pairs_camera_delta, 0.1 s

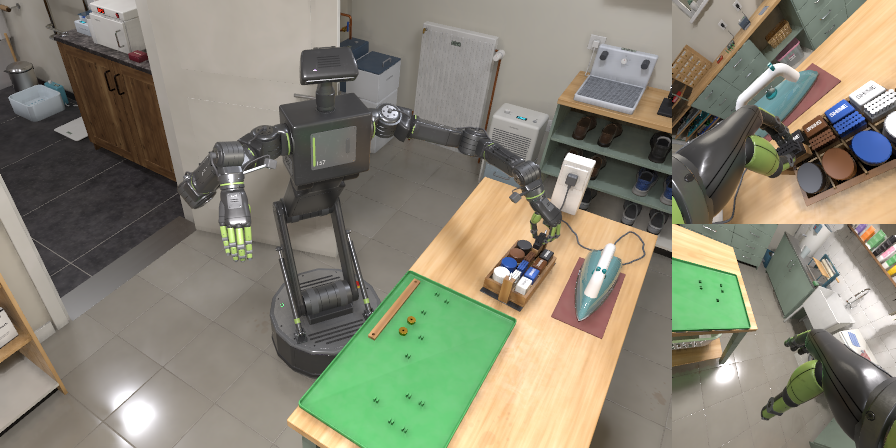R -231 43 1361, 0 77 64, 19 63 -75, 96, tips 15 -12 123, 21 106 124, 4 106 125, -13 107 122, -28 104 102. L 658 44 1712, 0 77 64, -76 -42 50, 16, tips 15 -30 124, 23 -61 125, 6 -61 125, -10 -42 56, -22 -42 51. Base. Camera 1256, 0 -77 -64

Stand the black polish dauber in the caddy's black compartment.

R: position x=+0 y=+0 z=+0 thumb thumb_x=+0 thumb_y=+0 thumb_z=+0 | L: position x=+1 y=+3 z=+3 grip=-15 thumb thumb_x=+0 thumb_y=-10 thumb_z=-3 index index_x=-1 index_y=+5 index_z=-1 middle middle_x=+0 middle_y=+6 middle_z=-2 ring ring_x=+0 ring_y=+0 ring_z=+0 little little_x=+1 little_y=+1 little_z=+1 | base forward=+0 left=+0 turn_left=+0.0
